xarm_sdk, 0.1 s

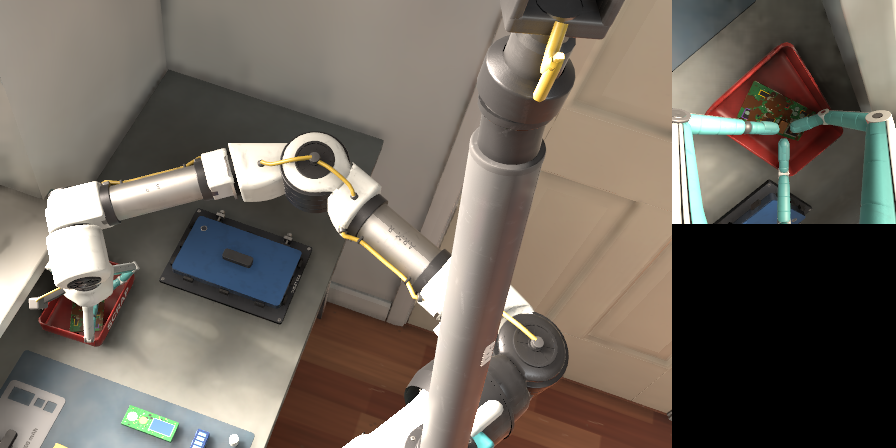R 649 160 781, 28 -10 -96, 79 -54 29, 18, tips 0 -14 166, 14 8 168, -14 8 168. Camera -29 344 2037, 37 -42 -83, -62 -77 11
arm.set_servo_cartesian([649.1, 159.9, 781.4, 163.3, -4.3, 57.0])
arm.set_gripper_position(85)
arm.move_thumb(0.0, -13.8, 166.2)
arm.move_index(13.7, 7.7, 167.8)
arm.move_middle(-14.0, 7.7, 168.1)

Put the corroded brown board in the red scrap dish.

arm.set_servo_cartesian([649.3, 159.9, 783.3, 163.3, -4.3, 57.0])
arm.set_gripper_position(89)
arm.move_thumb(0.0, -15.2, 167.2)
arm.move_index(13.5, 7.3, 167.6)
arm.move_middle(-14.2, 7.4, 168.0)
